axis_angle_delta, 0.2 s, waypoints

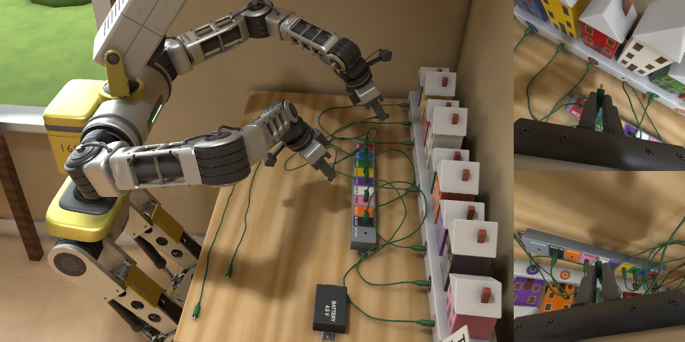R 509 23 105, 54 18 -82, -52 84 -16, 11. L 630 220 155, 50 16 -85, 30 -96 0, 11. Base. Camera 509 -1078 951, -12 78 -61, 99 14 -2

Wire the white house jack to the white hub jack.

right position: 2.2 2.2 -0.8; rotation: 0.71 -0.49 -0.50 11.9; gripper: 0.0
left position: 3.5 -2.1 -2.3; rotation: -0.05 -0.01 -1.00 10.0; gripper: 0.0
base: 0.0 0.0 0.0
